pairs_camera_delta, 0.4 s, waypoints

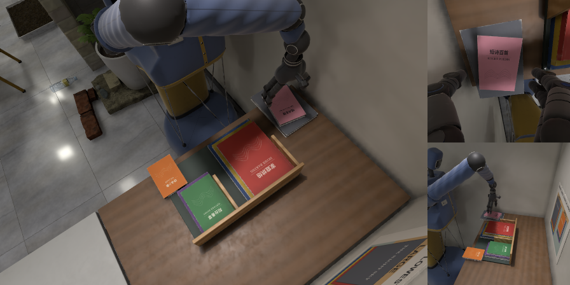R 282 -193 1039, 11 43 90, -92 38 -6, 134, tips 0 -79 176, 15 78 178, -15 78 178. Base. Camera 992, -10 -43 -90

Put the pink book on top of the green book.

position x=+5 y=+29 z=+56 rotation rx=+0.4 ry=+0.2 rz=+0.6 grip=-1 thumb thumb_x=+0 thumb_y=+2 thumb_z=+0 index index_x=+0 index_y=-3 index_z=+0 middle middle_x=+0 middle_y=-2 middle_z=+0 | base forward=+0 left=+0 turn_left=+0.0
